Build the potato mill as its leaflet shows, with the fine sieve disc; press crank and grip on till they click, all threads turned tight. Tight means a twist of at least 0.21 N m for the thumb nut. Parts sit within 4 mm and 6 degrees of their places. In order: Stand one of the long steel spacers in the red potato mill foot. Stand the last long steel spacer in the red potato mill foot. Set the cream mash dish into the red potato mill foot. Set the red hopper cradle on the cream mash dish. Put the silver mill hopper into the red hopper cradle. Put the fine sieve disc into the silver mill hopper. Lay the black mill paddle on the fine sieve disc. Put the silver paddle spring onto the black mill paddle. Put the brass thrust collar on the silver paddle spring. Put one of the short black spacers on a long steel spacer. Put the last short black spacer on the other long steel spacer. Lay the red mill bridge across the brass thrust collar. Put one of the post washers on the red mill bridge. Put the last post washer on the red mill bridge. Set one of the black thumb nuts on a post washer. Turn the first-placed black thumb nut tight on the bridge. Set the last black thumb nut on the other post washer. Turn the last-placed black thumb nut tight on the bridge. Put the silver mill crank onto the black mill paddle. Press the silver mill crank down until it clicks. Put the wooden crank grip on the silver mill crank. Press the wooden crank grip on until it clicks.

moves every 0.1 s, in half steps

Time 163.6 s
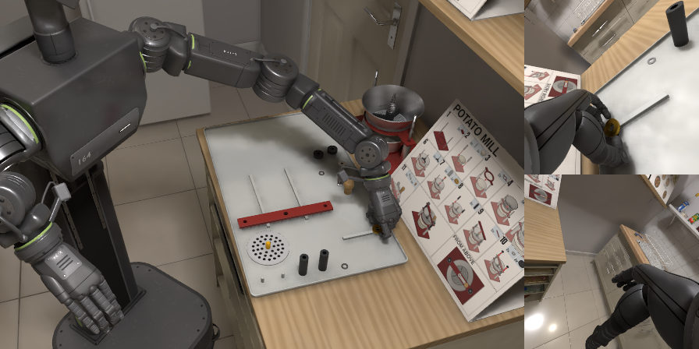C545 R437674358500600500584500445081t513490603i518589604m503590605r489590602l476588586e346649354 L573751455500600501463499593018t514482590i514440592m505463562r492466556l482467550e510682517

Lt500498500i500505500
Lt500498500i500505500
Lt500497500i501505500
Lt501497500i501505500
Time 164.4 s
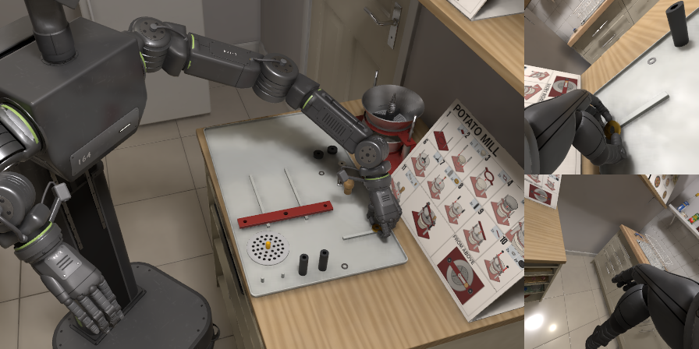C545 R437674358500600500584500445081t513490603i518589604m503590605r489590602l476588586e346649354 L573751455500600501463499593012t514479590i515446591m505463560r492466554l482467549e510682517

Lt500495499i501505499m500500497l501500498
Lt500497499m500500497r500500498l501500498
L498496501t500499499i500503500r500500498
L498490501m500500498r500500498l500500498
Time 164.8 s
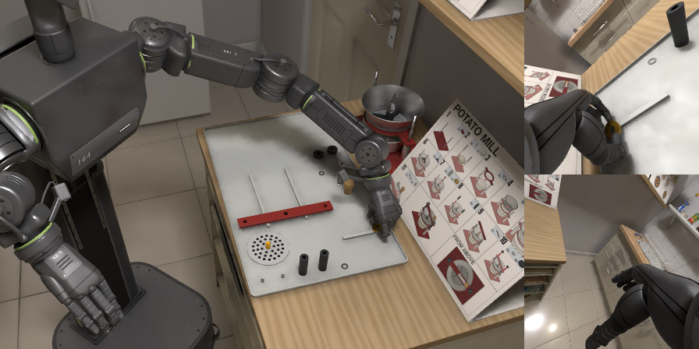C545 R437674358500600500584500445081t513490603i518589604m503590605r489590602l476588586e346649354 L573751455500600501463499593011t514479591i515446592m505463557r492466552l483467547e510682517

L498480501r500499498
L499460504498498499500l500499499
L501438513498494501500
L504414530499486502500e507450548
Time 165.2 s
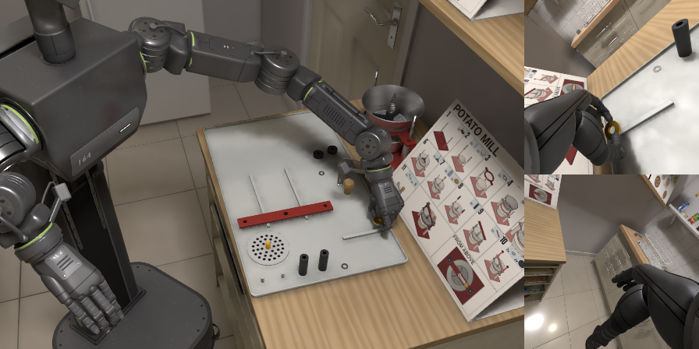C545 R437674358500600500584500445081t513490603i518589604m503590605r489590602l476588586e346649354 L573743456500600500461500592012t514479591i515446592m505463556r492465550l482466546e510678521

L509400550499478502500e503438563
L513396572499468502500
L517400588499464504500t500497498i501504498
L518410598499460504500m500500499r500500499l500500499
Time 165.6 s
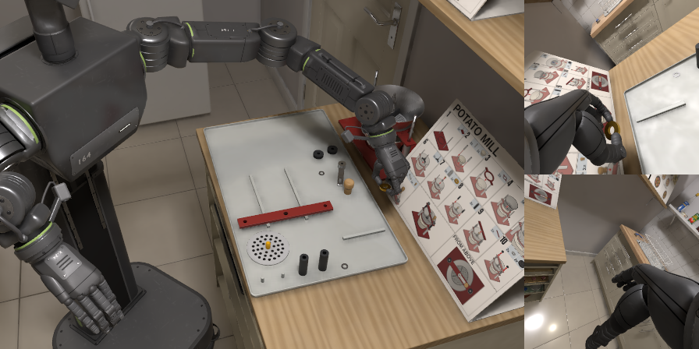C545 R437674358500600500584500445081t513490603i518589604m503590605r489590602l476588586e346649354 L576725469498600500444499583011t515478591i515446592m505463556r492465550l482466546e510667534

L521418605499456504500t500496498i501505498r500499498
L521428610501454504500m500499498l500499498
L523434612501454504500r500499498
L522440614501454504500m500499498
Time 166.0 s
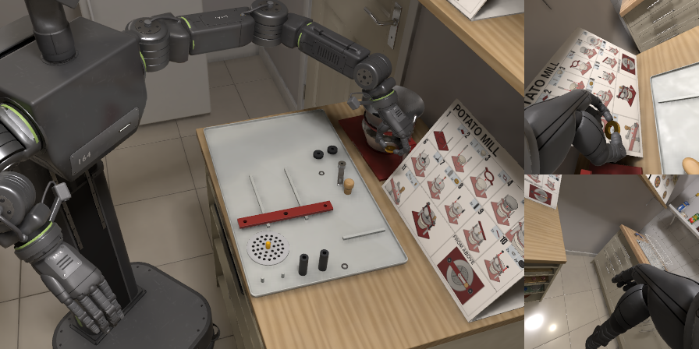C545 R437674358500600500584500445081t513490603i518589604m503590605r489590602l476588586e346649354 L580713486496600499425498566011t515478591i515446592m505462555r492464548l482465544e505661547

L524444617499454504500l500500499
L525452621499454504500
L526456623501456502500t499498499i500505498
L525464627501458502500
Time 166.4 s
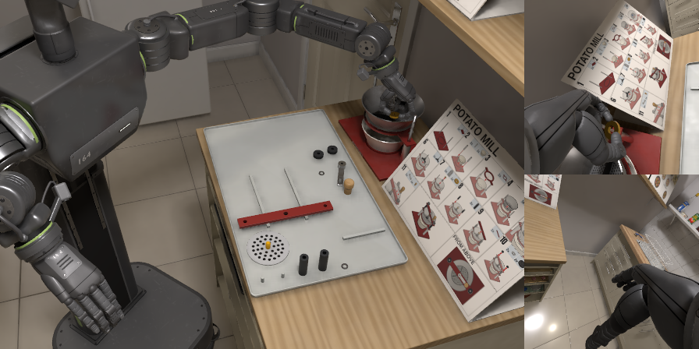C545 R437674358500600500584500445081t513490603i518589604m503590605r489590602l476588586e346649354 L586703510494600497408496539011t514478591i515446592m505462553r492464548l482465543e501658554

L525472627501460502500t500497498i501506497e486486521
L523486625501464502500e492488514
L522502616499470502500
L517520588500480500500
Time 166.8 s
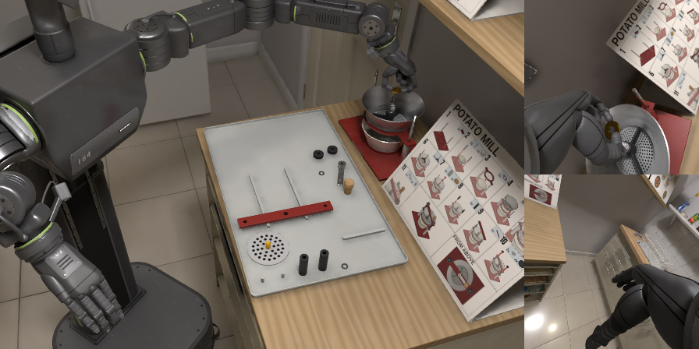C545 R437674358500600500584500445081t513490603i518589604m503590605r489590602l476588586e346649354 L591702532493600495402494519012t515478591i515446592m505462553r492464548l482465543e499656558

L510530555
L503524526
Li500505498
L498502501502500501500t499499498i500503499l500500501
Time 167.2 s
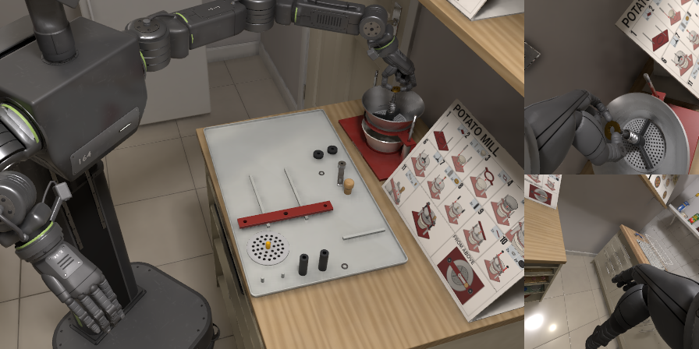C545 R437674358500600500584500445081t513490603i518589604m503590605r489590602l476588586e346649354 L592706537494600495401495516012t515478591i515446592m505462553r492464548l482465543e499657558

Lm500501502r500500501
Lm500501503r500501502l501501502
Ll501501502
L497500497
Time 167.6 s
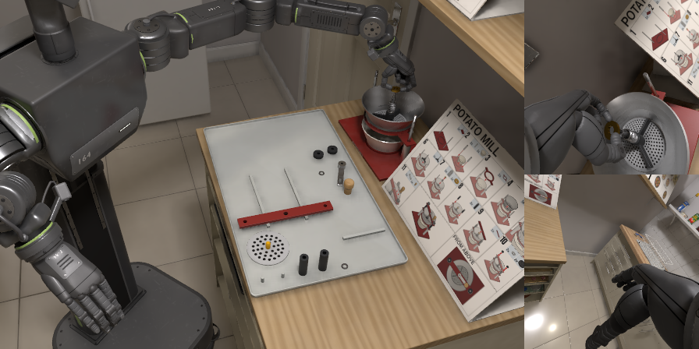C545 R437674358500600500584500445081t513490603i518589604m503590605r489590602l476588586e346649354 L592706537493600496402494516011t514478590i514446592m505463556r492465549l482466545e499657557

L496502493
L496506493
L497508497
L498508499
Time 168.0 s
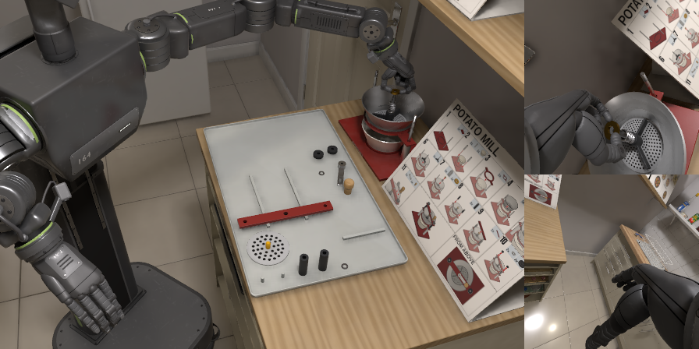C545 R437674358500600500584500445081t513490603i518589604m503590605r489590602l476588586e346649354 L592707536493600496402494516011t514478590i514446592m505463556r492465550l482466545e499657557

L498508499
L498510499
L496510499
L496510501
